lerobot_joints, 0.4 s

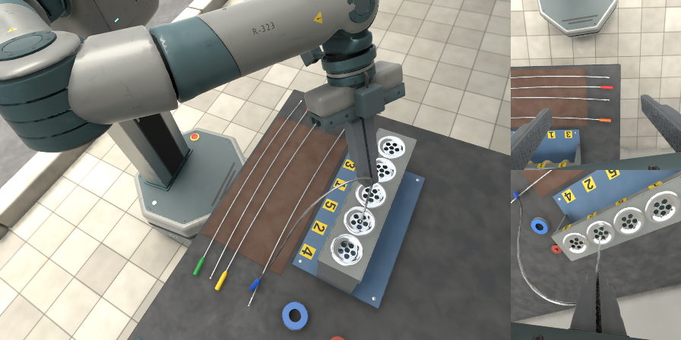R joints 104 31 -104 85 74 -87 97, 771 -274 288, 35 -32 -88, 68 74 0, 2. L joints 101 25 -83 110 104 -97 87, 521 60 334, 0 0 -100, 0 100 0, 128. Torso joints 747. Camera 759 -569 755, -30 45 -84, 91 38 -12
{"right_j1.pos": 103.7, "right_j2.pos": 31.4, "right_j3.pos": -104.0, "right_j4.pos": 85.4, "right_j5.pos": 73.8, "right_j6.pos": -87.3, "right_j7.pos": 96.7, "right_grip.pos": 2, "left_j1.pos": 101.3, "left_j2.pos": 24.9, "left_j3.pos": -83.1, "left_j4.pos": 110.1, "left_j5.pos": 103.6, "left_j6.pos": -97.3, "left_j7.pos": 86.7, "left_grip.pos": 100, "t1.pos": 747.0}

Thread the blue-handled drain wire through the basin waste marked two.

{"right_j1.pos": 102.2, "right_j2.pos": 31.3, "right_j3.pos": -104.3, "right_j4.pos": 85.8, "right_j5.pos": 72.6, "right_j6.pos": -86.4, "right_j7.pos": 97.7, "right_grip.pos": 0, "left_j1.pos": 101.3, "left_j2.pos": 24.9, "left_j3.pos": -83.1, "left_j4.pos": 110.1, "left_j5.pos": 103.6, "left_j6.pos": -97.3, "left_j7.pos": 86.7, "left_grip.pos": 100, "t1.pos": 747.0}
